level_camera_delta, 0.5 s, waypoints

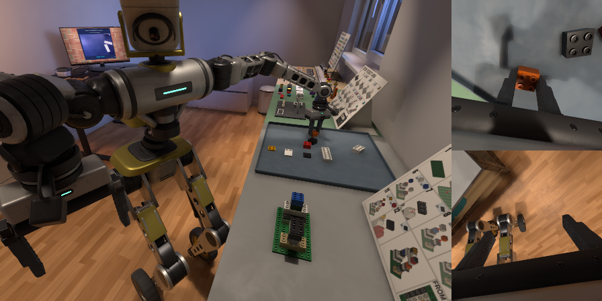R -211 295 226, 0 100 0, -70 0 -71, 110. L 440 495 1010, 0 100 0, -96 0 -28, 31. Base. Camera 520, 0 51 86, 100 -1 0

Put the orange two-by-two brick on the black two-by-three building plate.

L500463500500500500489 B500500500
